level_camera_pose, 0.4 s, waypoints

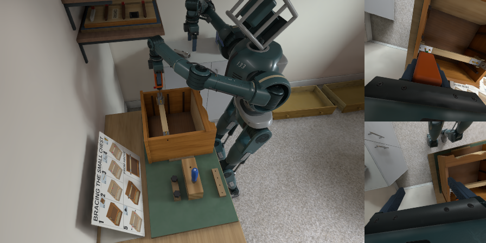R 53 633 1154, 1 100 0, 18 0 -98, 110. L -129 735 966, -2 100 0, 21 0 -98, 42. Base. Camera 1850, 0 75 67, 100 0 0
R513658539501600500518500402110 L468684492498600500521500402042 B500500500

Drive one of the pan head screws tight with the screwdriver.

L468684492499600500521500402030
